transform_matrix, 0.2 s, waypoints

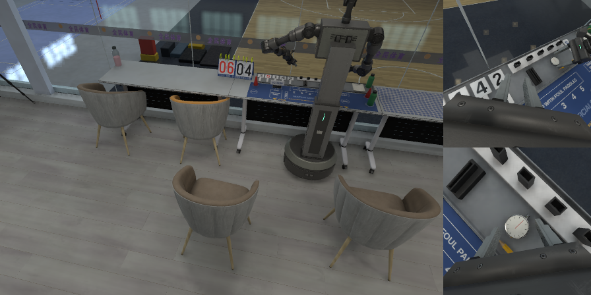R 433 -2 783, 23 36 -91, 85 -53 0, 74. L 420 311 960, 52 -47 -71, -67 -75 0, 27. Base. Camera -2401 427 2269, 72 17 -67, 22 -97 0
right matrix: 0.480 0.848 0.226 0.433 0.769 -0.530 0.358 -0.002 0.423 0.002 -0.906 0.783; gripper: 0.074
left matrix: 0.530 -0.666 0.524 0.420 -0.470 -0.746 -0.472 0.311 0.706 0.004 -0.709 0.960; gripper: 0.027
base: 0.000 0.000 0.000

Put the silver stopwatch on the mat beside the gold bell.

right matrix: 0.481 0.849 0.220 0.432 0.769 -0.529 0.360 -0.002 0.422 -0.004 -0.906 0.772; gripper: 0.040
left matrix: 0.529 -0.667 0.525 0.420 -0.470 -0.745 -0.472 0.311 0.706 0.003 -0.708 0.961
